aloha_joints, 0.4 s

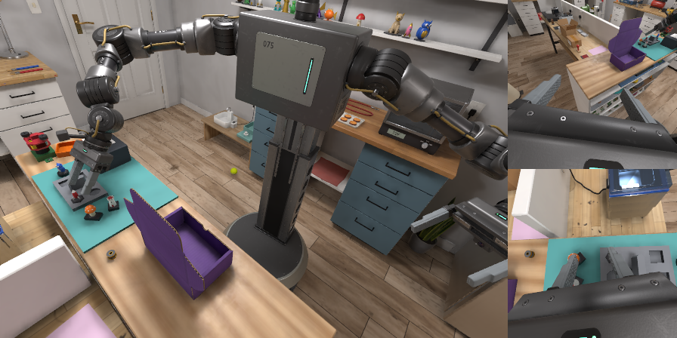R joints 78 53 -98 101 -40 -36 -60, 634 -356 980, 64 1 -77, 4 -100 2, 56. L joints -33 60 59 115 -65 24 -130, 403 494 1154, 68 -60 -42, -71 -68 -17, 110. Torso joints 844. Base. Camera 816 311 1510, -68 -37 -63, -54 83 9
[-0.581, 1.048, 1.023, 2.005, -1.131, 0.422, -2.277, 1.00, 1.365, 0.933, -1.717, 1.764, -0.707, -0.630, -1.044, 0.51, 0.844, 0.000, 0.000, 0.000]

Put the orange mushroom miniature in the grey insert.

[-0.581, 1.049, 1.022, 2.006, -1.130, 0.421, -2.277, 1.00, 1.420, 0.837, -1.712, 1.667, -0.862, -0.390, -1.129, 0.51, 0.844, 0.000, 0.000, 0.000]
